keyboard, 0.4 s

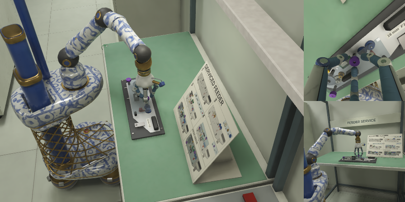R -94 1041 1178, -1 100 1, -87 0 -49, 37, tips 0 -27 147, 23 13 147, -22 13 146. Base. Camera 1093, -4 67 74, 100 7 0

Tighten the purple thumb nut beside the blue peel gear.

> q47 l1
